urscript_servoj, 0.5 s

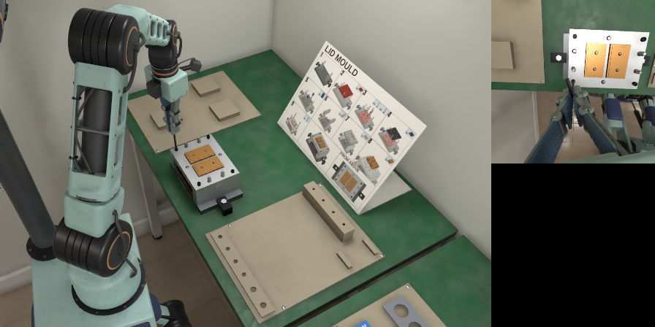R joints -48 22 15 105 -7 54 -141, 262 405 172, 0 0 -100, 46 -89 0, 4. Torso joints 337. Base. Camera 115 -566 1059, 23 64 -73, 94 -33 1
servoj([-0.8452, 0.3780, 0.2535, 1.8294, -0.1183, 0.9442, -2.4657])
rq_move(248)
set_torso([0.337])
set_base([0.000, 0.000, 0.0000])

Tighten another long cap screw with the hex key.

servoj([-0.9736, 0.3739, 0.1031, 1.8264, -0.0596, 0.9432, -1.6159])
rq_move(255)
